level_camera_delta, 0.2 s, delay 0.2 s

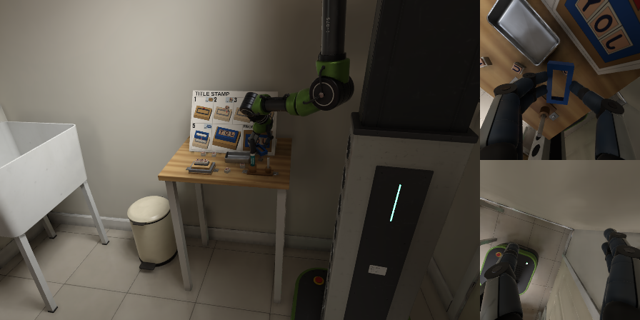R 780 488 1242, 9 94 33, 96 -17 22, 126, tips 0 -75 146, 12 74 147, -12 74 147. L 70 577 1175, -9 98 15, 84 0 54, 29, tips 0 22 144, 12 -25 146, -12 -25 146. Base. Camera 652, -2 48 88, 100 3 0

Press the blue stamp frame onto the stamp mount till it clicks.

R500500500500500500500i500500500m500500500 L370475481511455506486t500475489i500523492m500522492
